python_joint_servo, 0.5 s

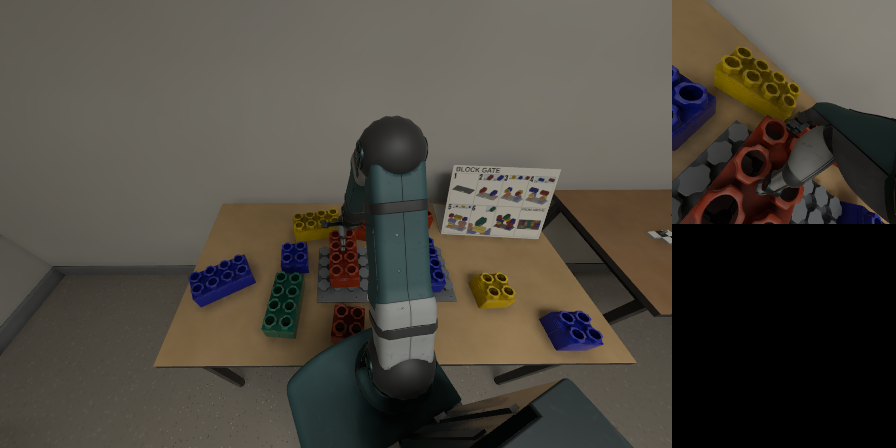R joints 16 32 123 -1 9, 514 -113 126, -16 14 -98, 90 -39 -20, 83, tips 15 -1 125, 21 96 125, 4 97 125. Torso joints 627. Base. Camera 11 141 856, 60 -27 -75, -41 -91 0
arm.servo_j([0.286, 0.561, 2.149, -0.014, 0.149])
arm.gripper.move(0.083)
arm.move_thumb(0.015, -0.001, 0.125)
arm.move_index(0.021, 0.096, 0.125)
arm.move_middle(0.004, 0.097, 0.125)
torso.move(0.627)
base.move(0.000, 0.000, 0.000)

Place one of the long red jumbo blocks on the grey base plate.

arm.servo_j([0.284, 0.652, 2.114, -0.050, 0.164])
arm.gripper.move(0.068)
arm.move_thumb(0.016, 0.015, 0.126)
arm.move_index(0.021, 0.084, 0.127)
arm.move_middle(0.004, 0.089, 0.125)
